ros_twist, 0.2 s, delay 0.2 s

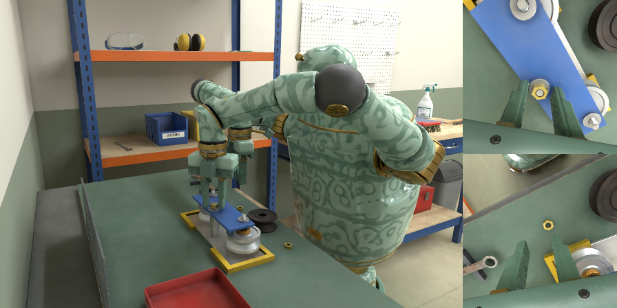R 351 -119 115, -1 1 -100, 22 98 0, 29. L 497 11 117, 0 0 -100, -69 72 0, 29. Base. Camera 822 716 446, -45 -85 -26, -88 47 0

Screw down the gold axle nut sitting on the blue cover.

right_twist: {linear: {x: 0.000, y: 0.000, z: 0.000}, angular: {x: 0.00, y: 0.00, z: 0.00}}
right_gripper: {position: 0.029}
left_twist: {linear: {x: 0.002, y: -0.004, z: 0.000}, angular: {x: 0.00, y: 0.01, z: -0.56}}
left_gripper: {position: 0.000}
cmd_vel: {linear: {x: 0.000, y: 0.000}, angular: {z: 0.00}}
